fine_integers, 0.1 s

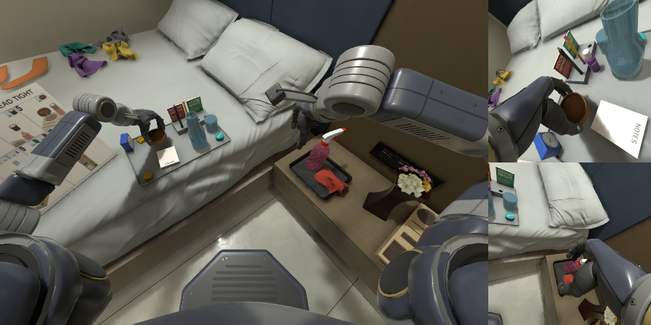R 438 -144 420, 0 0 -100, 100 -9 0, 57, tips 15 10 124, 24 83 125, 7 83 125, -10 40 66, -22 40 59. L 591 340 263, 0 1 -100, -98 21 0, 67, tips 15 -3 125, 24 -85 125, 6 -86 125, -10 -40 57, -21 -40 52. Base. Head 0 54. Camera 106 1 758, 58 0 -82, 0 -100 0
43834,-14350,41958,23151,21236,-106,5746,1486,1019,12443,2362,8268,12533,679,8261,12497,-981,4030,6566,-2156,3956,5929,59100,34044,26303,-19703,24397,39,6696,1485,-335,12472,2382,-8509,12549,630,-8553,12512,-962,-4041,5722,-2137,-3992,5172,0,0,0,-10,9500

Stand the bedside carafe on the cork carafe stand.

45926,-9912,41413,22735,21597,-21,5713,1501,1005,12439,2360,8286,12533,676,8267,12493,-984,4022,6562,-2170,3968,5881,55561,32883,29428,-20237,23970,43,5199,1523,-2183,12461,2291,-7614,12527,620,-7651,12401,-970,-4060,5702,-2137,-4092,5072,-14,-19,-2,-18,9501
